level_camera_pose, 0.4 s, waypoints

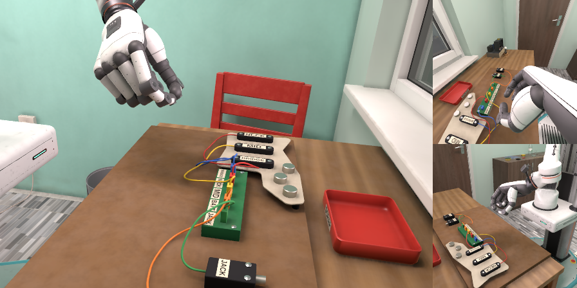R -61 185 602, 61 79 -10, -16 0 -99, 6, tips 24 47 155, 25 87 156, 9 62 105, -14 57 94, -30 55 84. Base. Camera 1106, 2 40 92, 100 -6 0
R485546400561579490484500401006t500500500i500500500m500500500r500500500l500500500 B500500500

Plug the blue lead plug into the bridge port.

done
